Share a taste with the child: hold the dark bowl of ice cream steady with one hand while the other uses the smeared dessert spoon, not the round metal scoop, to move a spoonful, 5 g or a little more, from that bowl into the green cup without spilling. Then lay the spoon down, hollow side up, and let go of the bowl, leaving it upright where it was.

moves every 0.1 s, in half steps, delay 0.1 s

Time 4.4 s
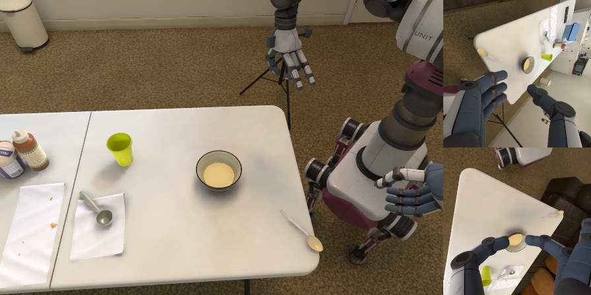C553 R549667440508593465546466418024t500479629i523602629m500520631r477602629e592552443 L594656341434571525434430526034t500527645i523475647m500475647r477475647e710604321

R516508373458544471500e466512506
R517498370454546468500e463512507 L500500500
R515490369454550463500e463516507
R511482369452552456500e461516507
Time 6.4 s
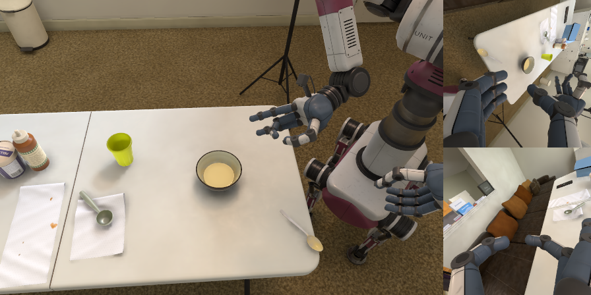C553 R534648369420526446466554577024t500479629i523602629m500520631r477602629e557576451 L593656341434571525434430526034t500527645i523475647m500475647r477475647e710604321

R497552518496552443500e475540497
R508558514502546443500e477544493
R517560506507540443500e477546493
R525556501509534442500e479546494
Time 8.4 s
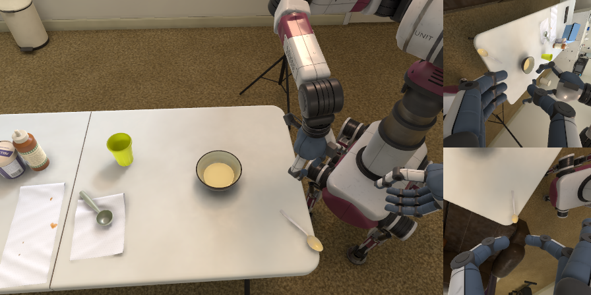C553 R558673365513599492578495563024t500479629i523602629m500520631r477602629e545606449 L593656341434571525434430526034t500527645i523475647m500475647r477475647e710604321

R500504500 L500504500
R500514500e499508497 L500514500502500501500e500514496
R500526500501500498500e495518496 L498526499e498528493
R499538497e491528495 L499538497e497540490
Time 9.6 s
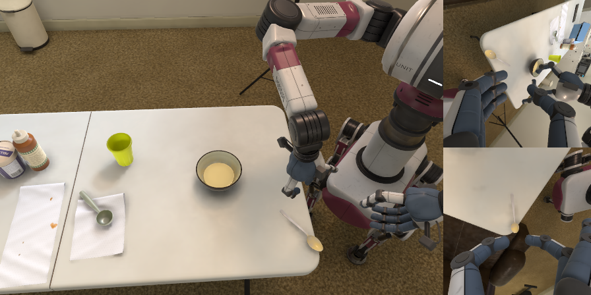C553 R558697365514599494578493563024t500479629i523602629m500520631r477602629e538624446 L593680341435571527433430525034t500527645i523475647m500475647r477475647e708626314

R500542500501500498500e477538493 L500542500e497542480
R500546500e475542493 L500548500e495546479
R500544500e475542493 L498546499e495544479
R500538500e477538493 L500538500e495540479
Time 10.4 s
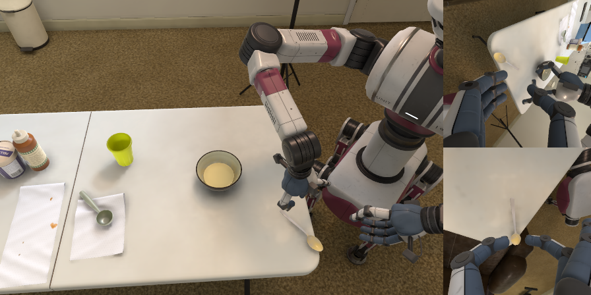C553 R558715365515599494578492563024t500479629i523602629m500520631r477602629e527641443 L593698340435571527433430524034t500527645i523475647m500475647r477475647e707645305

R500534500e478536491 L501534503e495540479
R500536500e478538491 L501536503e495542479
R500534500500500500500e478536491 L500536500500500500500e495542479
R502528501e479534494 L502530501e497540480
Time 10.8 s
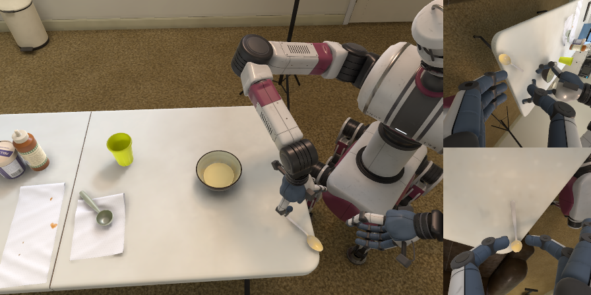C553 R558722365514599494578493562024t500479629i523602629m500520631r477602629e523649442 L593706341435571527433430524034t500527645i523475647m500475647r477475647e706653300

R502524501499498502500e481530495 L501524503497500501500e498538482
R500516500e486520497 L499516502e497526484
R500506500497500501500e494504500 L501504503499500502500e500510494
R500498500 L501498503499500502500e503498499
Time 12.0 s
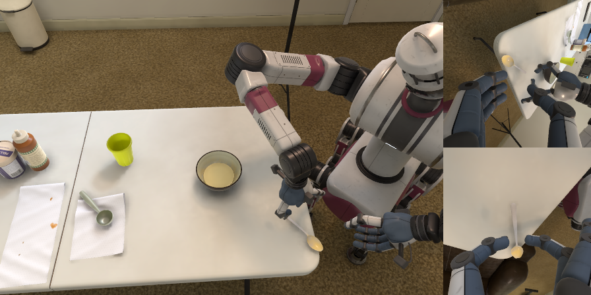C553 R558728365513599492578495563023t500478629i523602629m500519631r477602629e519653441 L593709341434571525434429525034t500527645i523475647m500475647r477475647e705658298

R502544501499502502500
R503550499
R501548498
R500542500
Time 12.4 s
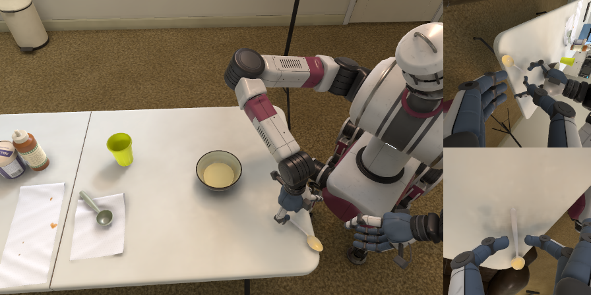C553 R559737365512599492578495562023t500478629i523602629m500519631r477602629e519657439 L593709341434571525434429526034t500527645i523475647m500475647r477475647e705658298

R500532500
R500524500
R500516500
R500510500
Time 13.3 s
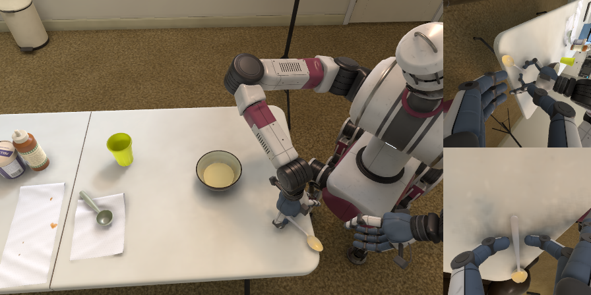C553 R559742365512599492578496562022t500479628i523602629m500519630r477602629e519659438 L593709341434571526434429525034t500527645i523475647m500475647r477475647e705658298

Rt500504502m500495501
Rm500495500
hold
Rt500503501m500495500
R502506501m500495500
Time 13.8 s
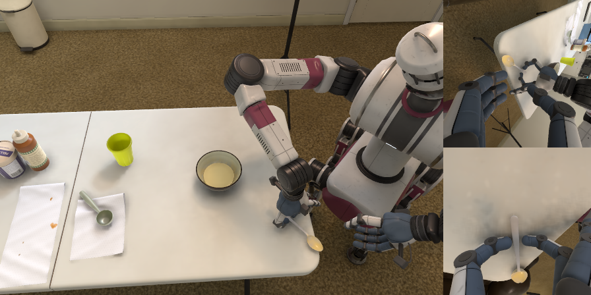C553 R558742365512599492578496562013t500483628i523602629m500514630r477602629e519659438 L593709341434571526434429525034t500527645i523475647m500475647r477475647e705658298

Rt500502501
Rt500502501m500496500
R501506503t500503502m500496501
Rm500496501
Rt500500501m500498499
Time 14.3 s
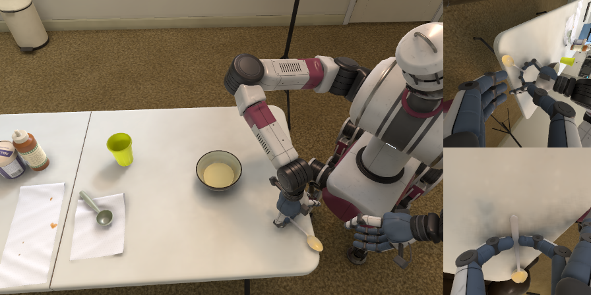C553 R559742365512599492578495562005t500486628i523602629m500509631r477602629e519659437 L593709341434571525434429526034t500527645i523475647m500475647r477475647e705658298

Rt500501499i500496503m500496497r500496503
Rt500503499i500495504m500494497r500495504
L500500500
Ri500497503m500495498r500497503
Ri500497503r500497503
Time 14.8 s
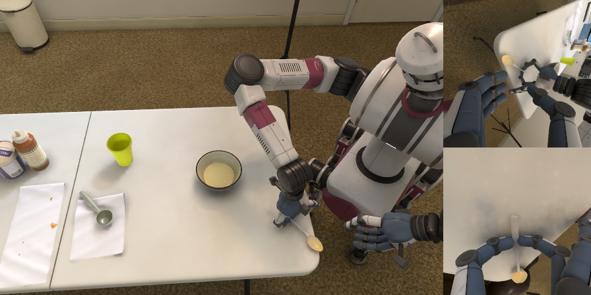C553 R559742365512599492578495562004t500486628i523599632m500508630r477598633e519659437 L594709341434571525434429526034t500527645i523475647m500475647r477475647e705658298

Ri500496503r500496503
hold
hold
Ri500496503
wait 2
R499504502
R499502502
R500498500
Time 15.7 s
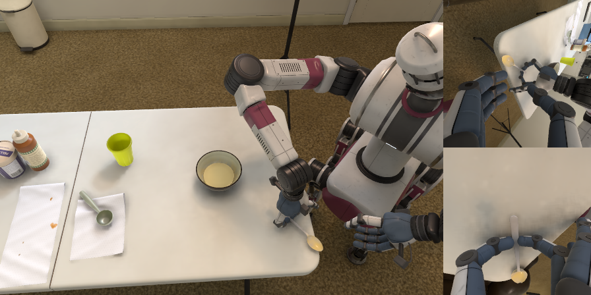C553 R559742365512599493578495562004t500486628i523597633m500508630r477594636e519659437 L593709341434571526434429525034t500527645i523475647m500475647r477475647e705658298

R500490500
R500478500
R500468500t500503499r500499501
R500464500i500498502r500498501
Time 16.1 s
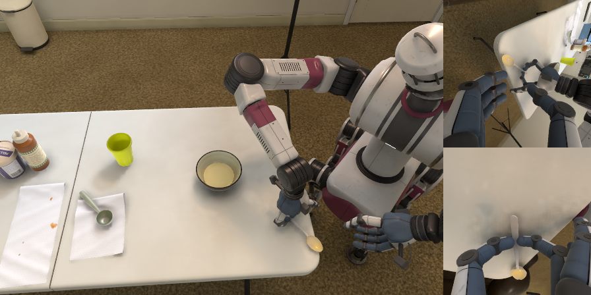C553 R559739365512599493578495562003t500487628i523594636m500507630r477594636e519657438 L593709341434571526434429526034t500527645i523475647m500475647r477475647e705658298

R500464500i500496503r500496503
R500472500t500503498i500495503r500496503
R500482500i500498501
R500492500i500499501r500499501
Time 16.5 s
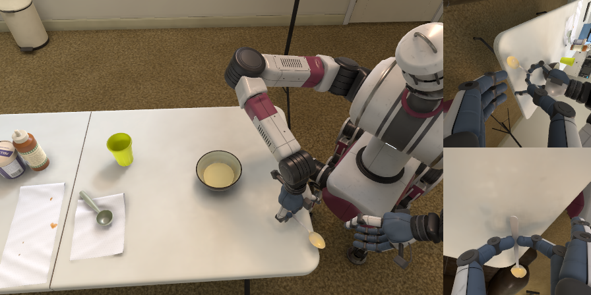C553 R559732365512599493578495562003t500487629i523590639m500507630r477590638e519654440 L593709341434571525434429526034t500527645i523475647m500475647r477475647e705658298

Ri500501499m500496499r500501499
Ri500501499
Ri500502499r500502498
Rr500502498
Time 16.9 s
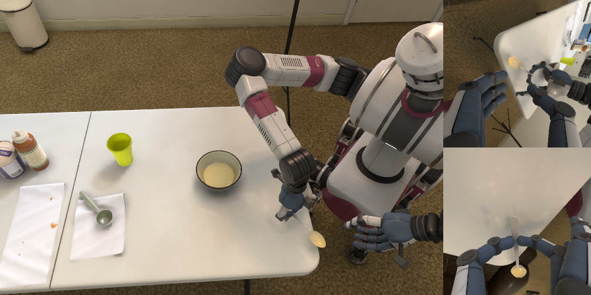C553 R559732365512599493578495562003t500487629i523591638m500507631r477590638e519654440 L593709341434571525434429525034t500527645i523475647m500475647r477475647e705658298

R497496503i500502499m500496498r500502499 L497502503
R492488510500502500500i500502498r500502499 L488502508
R481476523502504501500 L476504519
R468462535504506501500 L462504528
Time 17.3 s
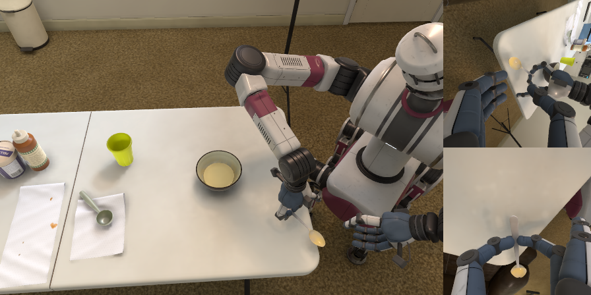C553 R558730367512599493579495561003t500487629i523593637m500507631r477593637e519653443 L592709342434571526434429526034t500527645i523475647m500475647r477475647e702657297

R456450548505508504500i500499501 L448506540
R448440557507508505500i500497502r500498502 L439508548
R442440563509510504500i500495503r500497502 L433510552
R438448566511512504500i500497502e496506567 L433510552
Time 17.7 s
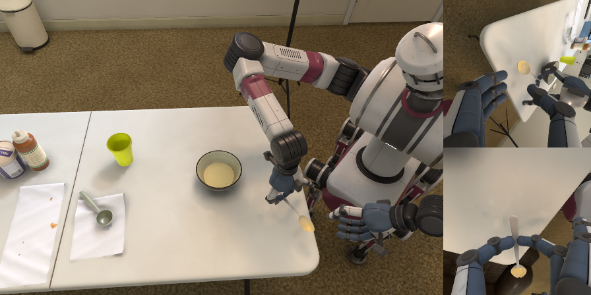C553 R548719377509599496582495557003t500487629i523593637m500507631r477593637e519649457 L581710351434571526434430526034t500527645i523475647m500475647r477475647e684654298

R435464569511512506500r500499500e494522566 L433510552
R431476574512514507500i500501500e497522565 L431508551
R430484576512514507500i500501499r500502499e499526566 L431508553
R430490576512516507500i500501499r500502499e500532562 L431510551
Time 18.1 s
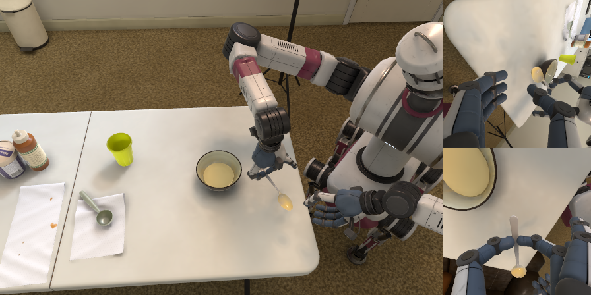C553 R534712392505600502587494548003t500487629i523591638m500507631r477591638e518654471 L566712362435571526434430526034t500527645i523475647m500475647r477475647e664654302

R430492578514516508500i500501499e503526559 L431508551
R430492578514516508500i500502499r500501499 L433508552
R429492576514516508500 L433510552
R429492576514516508500 L431508551
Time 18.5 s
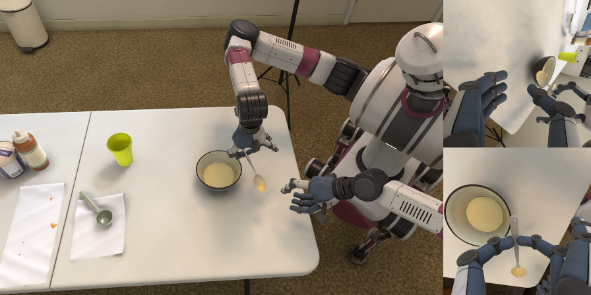C553 R520710409502599511592495538003t500487629i523593637m500507631r477593637e519659483 L552715373435571526434430526034t500527645i523475647m500475647r477475647e647655309

R430492576514516509500 L433508552
R431494574514516509500 L433508552
R433494569512514507500 L437510549
R441494561511512506500 L443508543
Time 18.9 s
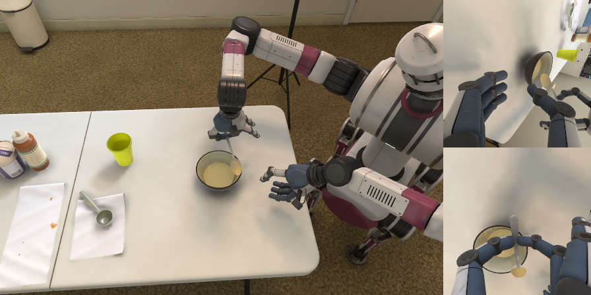C553 R505708424498598519596497526003t500487629i523593637m500507631r477593636e521662491 L537716384435571526434430526034t500527645i523475647m500475647r477475647e633657320

R454494549509510505500 L456506532
R468496533507508505500 L471504521
R482498519 L485502511
L494500504
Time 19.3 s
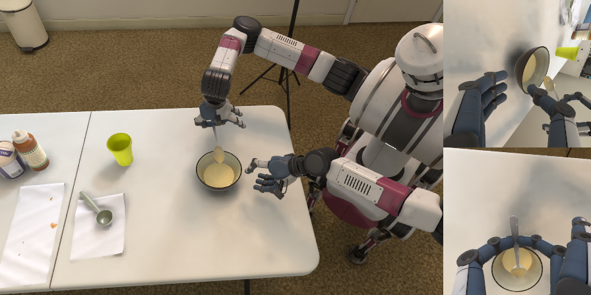C553 R497707433497597524598498520003t500487629i523593637m500507631r477593636e522663494 L529718390434571526434430526034t500527645i523475647m500475647r477475647e627659325

R497500501502500501500i500499500r500498502
Ri500498501r500496503 L500500500
Ri500497502r500495503
Ri500496503r500497502 Lt500497500i500503500m500503500r500503500
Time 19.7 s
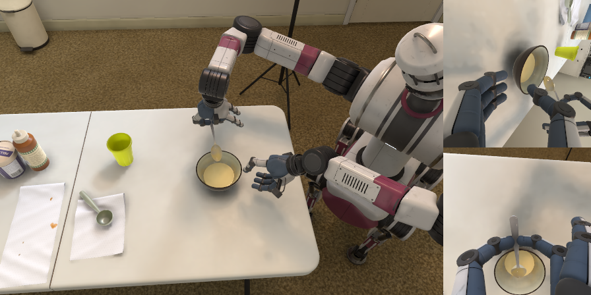C553 R496707434497597525598498520003t500487629i523592637m500507631r477591638e522663494 L529717390434571526434429525034t500527645i523475647m500475647r477475647e626659326

Ri500496503r500497501 L497504501t500494498i500503499m500503499r500503499
L493510502t500497500i500503500m500503500r500503500
L485516505t500493498i500504499m500504499r500504499
L480522507t500500501i500501501m500501501r500501501
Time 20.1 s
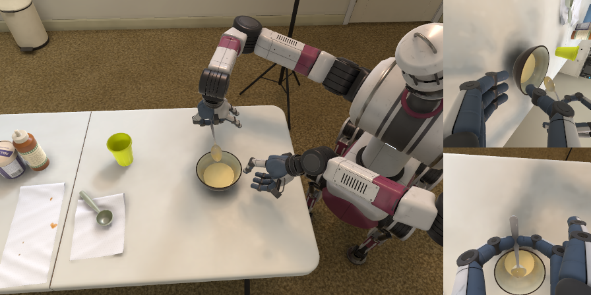C553 R496707434497597525598498520003t500487629i523588640m500507631r477587640e522663494 L528719391434571526434429526028t500523644i523478646m500478646r477478646e625660327

L477526509t500495499i500503500m500503500r500503500
L477526509499502502500t500502501i500499500m500499500r500499500
L479522509t500502501i500499500m500499500r500499500
L482520508500500500500
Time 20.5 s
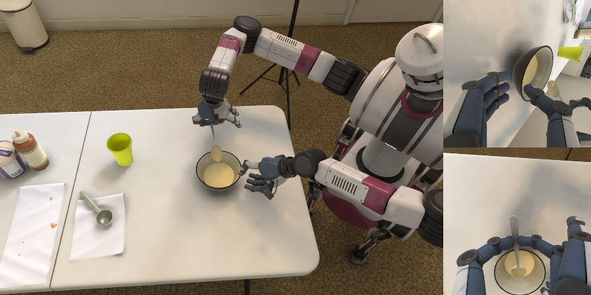C553 R496707434497597525598498520003t500487629i523588641m500507631r477587640e522663494 L523724393434571526434429526024t500521644i523479646m500479646r477479646e622664330

L483518506
L486516503
L490510503
L495506502
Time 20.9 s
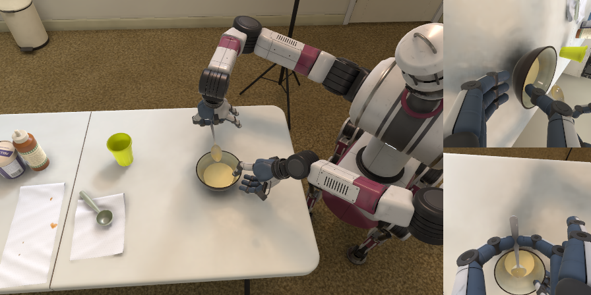C553 R496707434497597525598498520003t500487629i523588641m500507631r477587640e522663494 L520728394434571526434429526027t500523645i523478646m500478646r477478646e620667333

hold
hold
L500500500
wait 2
Lt500495500i500505500m500505500r500505500
hold
Lt500495500i500505500m500505500r500505500
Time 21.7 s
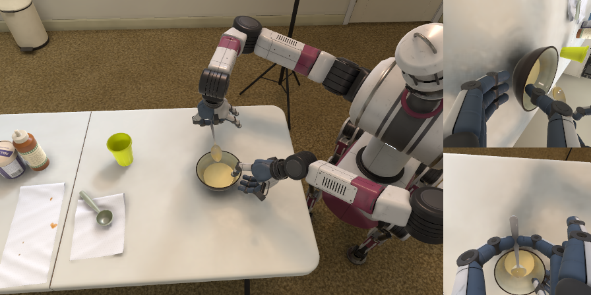C553 R496707434497597525598498520003t500487629i523588641m500507631r477587640e522663494 L519728394434571526434429526024t500521645i523480647m500480647r477480647e619667333

Lt500495500i500505500m500505500r500505500
Lt500495500i500505500m500505500r500505500
Lt500495500i500505500m500505500r500505500
Lt500495500i500505500m500505500r500505500
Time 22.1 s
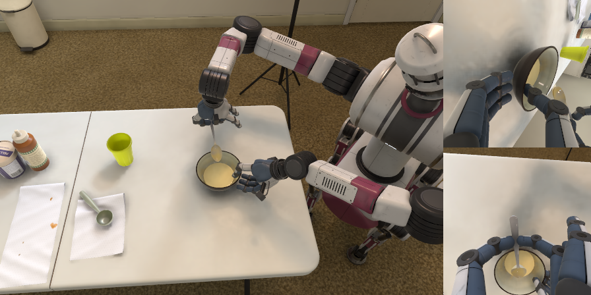C553 R496707434497597525598498520003t500487629i523588641m500507631r477587640e522663494 L519728394434571526434429526012t500516645i523486647m500486647r477486647e619667333

Lt500499500i500505500m500505500r500505500
Li500505500m500505500r500505500
Lt500501499i500505500m500505500r500505500
Li500505500m500505500r500505500
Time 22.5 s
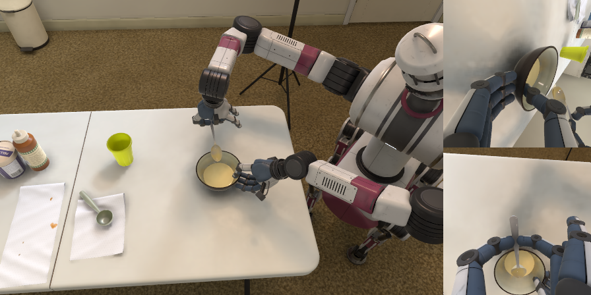C553 R496707434497597525598498520003t500487629i523588641m500507631r477587640e522663494 L519728394434571526434429526006t500516646i523492647m500491647r477492647e619667333

L500500500t500494498i500501499m500501499r500501499
Lt500487496i500503498m500503498r500503498
Lt500482493i500505497m500506497r500505497
Rt500504497i500501499m500497499r500500501 Lm500508496r500507497
Li500506497m500510495r500508496
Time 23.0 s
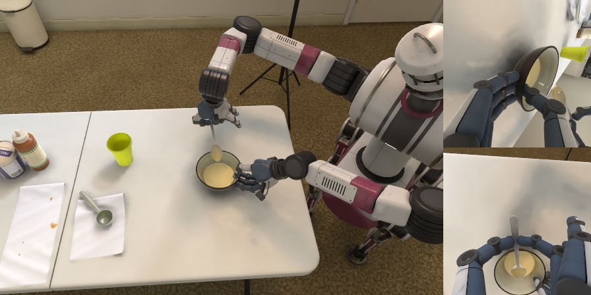C553 R496707434497597525598498520003t500487629i523588641m500507631r477587640e522663494 L519728394434571526434429526003t500512644i523495646m500491647r477493646e619667333

hold
Rt500504498i500499500m500495498 Lm500510496
Rt500504498i500497502m500494497r500498501
Ri500495503m500493496r500497501
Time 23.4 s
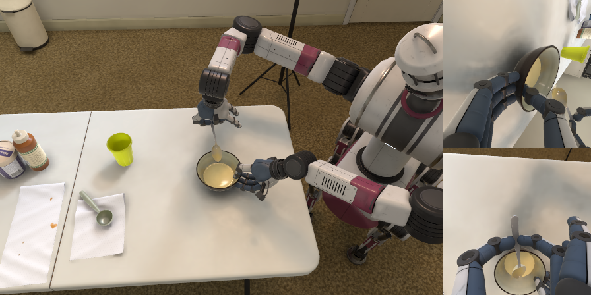C553 R496707434497597525598498520002t500488627i523587640m500508632r477587641e522663494 L519728394434571526434430526002t500511644i523495645m500492646r477494646e619667333

Ri500494503r500496502
Rt500503499r500496502
Rm500494496r500496502
hold
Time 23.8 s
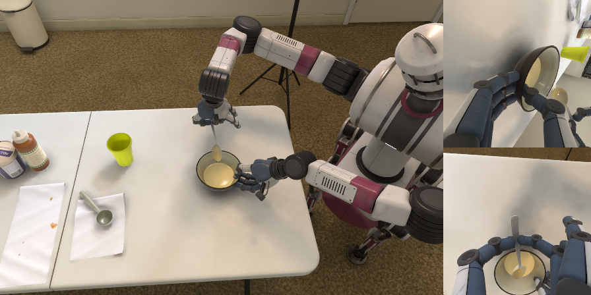C553 R496707434497597525598498520002t500488628i523581643m500508632r477583643e522663494 L519728394434571526434430526002t500511644i523495645m500491646r477494646e619667333

Rr500499500
Rt500502499i500501500r500501500
Ri500502499r500502499
hold
Rr500501499
R500502504497500501500i500502499r500502499
